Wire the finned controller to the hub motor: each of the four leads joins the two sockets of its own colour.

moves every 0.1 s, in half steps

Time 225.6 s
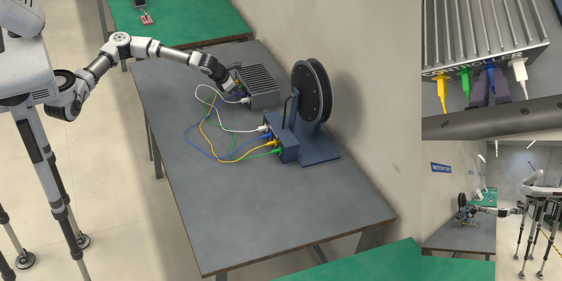C543 R529796634561577521531501405010e407743644

R499500498
hold
hold
R499500498500500500513
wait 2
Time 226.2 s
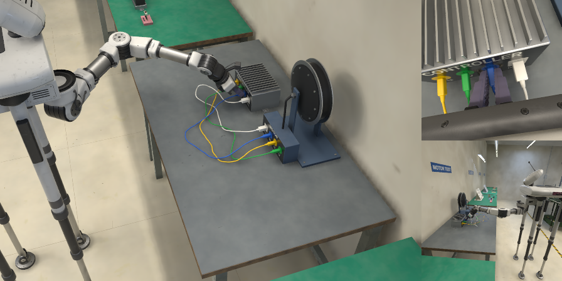C543 R529796634561576521531501405010e406743644

R499500498
hold
hold
R498498501
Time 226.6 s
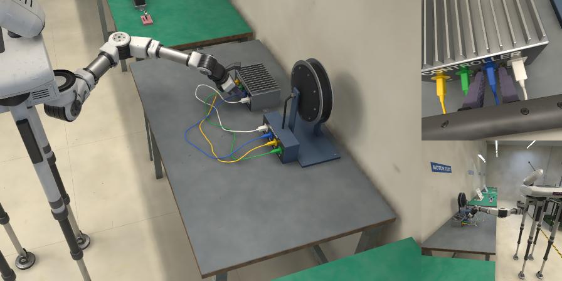C543 R529796634561576521531501405023e406743644

R493490499e492486502
R487476496
R473458491
R457446486
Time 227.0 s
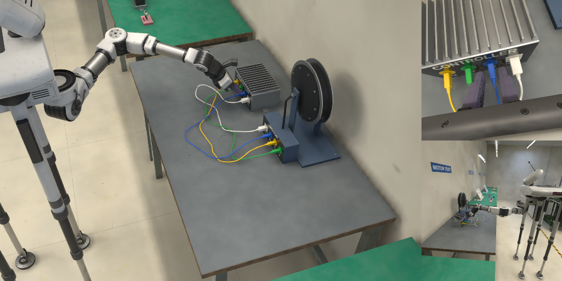C543 R525789633561576521531501405023e403739645

R444434483
R436428481500500500536
R435430479
R441438481
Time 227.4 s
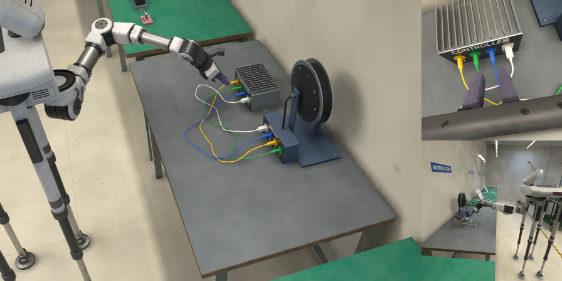C543 R511774629562576521531501405023e392729647

R452450484
R461460486
R473472491
R482482496
